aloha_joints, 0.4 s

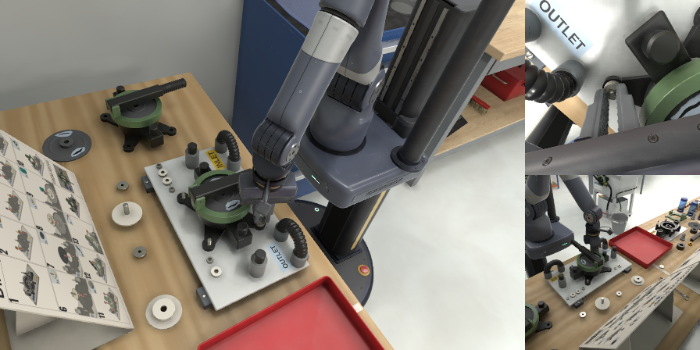R joints -24 32 112 1 37 135, 370 142 34, -1 1 -100, 93 -37 -1, 12. Torso joints 543. Base. Camera 709 546 740, -42 -53 -74, -86 50 13
[-0.420, 0.554, 1.952, 0.020, 0.641, 2.358, 0.11, 0.543, 0.000, 0.000, 0.000]

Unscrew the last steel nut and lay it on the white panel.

[-0.419, 0.554, 1.953, 0.018, 0.636, 2.144, 0.08, 0.543, 0.000, 0.000, 0.000]
